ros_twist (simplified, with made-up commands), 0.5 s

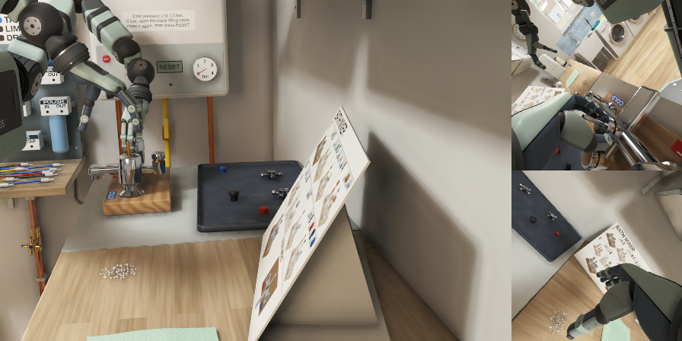R 402 -209 249, 0 0 -100, 100 0 0, 81, tips 13 -10 103, 18 89 104, 3 90 105, -11 90 102. L 347 174 126, -3 -6 -100, -3 100 -6, 34, tips 13 -17 105, 20 -63 105, 5 -63 105, -8 -33 54. Base. Camera 663 -1212 433, -1 97 -26, 100 0 -2

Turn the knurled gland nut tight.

right_twist: {linear: {x: 0.001, y: 0.000, z: 0.000}, angular: {x: 0.00, y: 0.00, z: 0.00}}
right_gripper: {position: 0.081}
right_thumb: {thumb_x: 0.000, thumb_y: 0.000, thumb_z: 0.000}
right_index: {index_x: 0.000, index_y: 0.000, index_z: 0.000}
right_middle: {middle_x: 0.000, middle_y: 0.000, middle_z: 0.000}
right_ring: {ring_x: 0.000, ring_y: 0.000, ring_z: 0.000}
left_twist: {linear: {x: 0.002, y: 0.002, z: 0.001}, angular: {x: 0.00, y: 0.03, z: 0.41}}
left_gripper: {position: 0.013}
left_thumb: {thumb_x: 0.004, thumb_y: -0.021, thumb_z: -0.005}
left_index: {index_x: -0.002, index_y: 0.008, index_z: -0.002}
left_middle: {middle_x: 0.000, middle_y: 0.009, middle_z: -0.003}
left_ring: {ring_x: 0.000, ring_y: 0.000, ring_z: -0.006}
cmd_vel: {linear: {x: 0.000, y: 0.000}, angular: {z: 0.000}}
